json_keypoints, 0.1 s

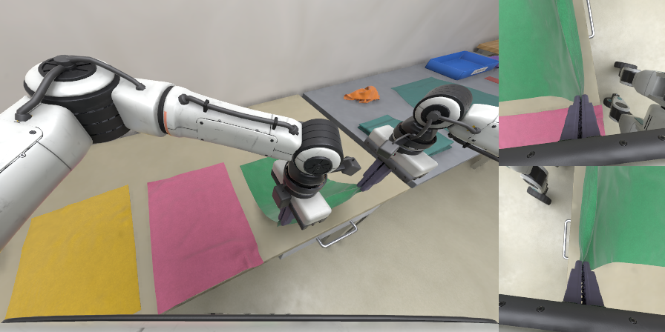R 440 -327 938, 4 1 -100, 93 36 5, 3. L 340 -88 938, 4 2 -100, -93 -36 -5, 3. Base. Head 0 50. Camera 147 0 1373, 64 0 -77, 0 -100 0
{"right": {"points": [434.4, -329.0, 1058.3, 429.0, -331.4, 937.9, 450.4, -323.2, 939.0]}, "left": {"points": [334.9, -90.3, 1057.7, 329.5, -92.5, 937.3, 350.4, -84.3, 938.3]}, "base": [0.0, 0.0, 0.000], "head": [0.001, 0.873]}

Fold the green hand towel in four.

{"right": {"points": [430.5, -331.3, 1086.3, 423.9, -333.9, 965.9, 447.5, -324.8, 967.0]}, "left": {"points": [330.7, -91.3, 1086.7, 327.5, -93.0, 966.3, 346.2, -85.8, 967.4]}}
